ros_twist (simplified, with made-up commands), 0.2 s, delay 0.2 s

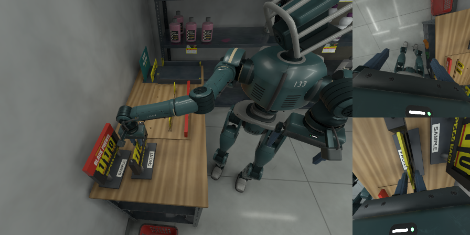R 519 -484 186, 0 0 -100, 45 -89 0, 20. L 409 79 419, 0 0 -100, 0 -100 0, 110. Base. Camera 772 -80 863, -54 -36 -76, -50 87 -5

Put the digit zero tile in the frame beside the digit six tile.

right_twist: {linear: {x: -0.115, y: 0.004, z: 0.139}, angular: {x: 0.00, y: 0.00, z: 0.00}}
right_gripper: {position: 0.022}
left_twist: {linear: {x: 0.000, y: 0.000, z: 0.000}, angular: {x: 0.00, y: 0.00, z: 0.00}}
left_gripper: {position: 0.110}
cmd_vel: {linear: {x: 0.000, y: 0.000}, angular: {z: 0.00}}
